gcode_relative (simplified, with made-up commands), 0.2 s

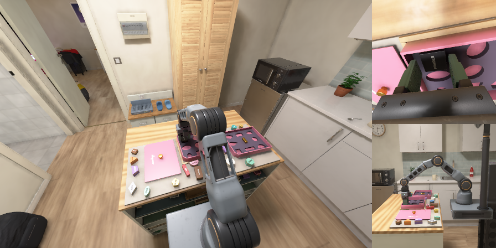R 584 21 954, 0 0 -100, 4 -100 0, 52. Base. Camera 22 146 1581, 73 -18 -66, -24 -97 0

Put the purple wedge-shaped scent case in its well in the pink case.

G91 G1 X-9.1 Y18.3 Z14.7 A0.0 B0.0 C0.2 S46.1
